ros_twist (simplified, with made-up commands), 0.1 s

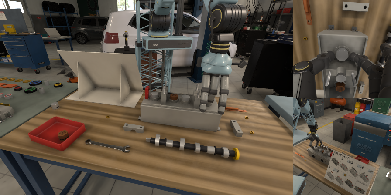R 757 30 126, -1 -1 -100, 92 -40 0, 35, tips 0 -30 175, 30 99 174, 0 29 178, -30 98 174. Base. Camera 1221 -312 394, -87 16 -47, 18 98 0

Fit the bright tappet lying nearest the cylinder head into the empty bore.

twist: {linear: {x: -0.004, y: -0.002, z: 0.066}, angular: {x: 0.00, y: 0.00, z: 0.00}}
gripper: {position: 0.050}
thumb: {thumb_x: 0.000, thumb_y: 0.000, thumb_z: 0.000}
index: {index_x: 0.000, index_y: 0.038, index_z: -0.029}
middle: {middle_x: 0.000, middle_y: 0.000, middle_z: 0.000}
ring: {ring_x: 0.000, ring_y: 0.046, ring_z: -0.029}
cmd_vel: {linear: {x: 0.000, y: 0.000}, angular: {z: 0.00}}
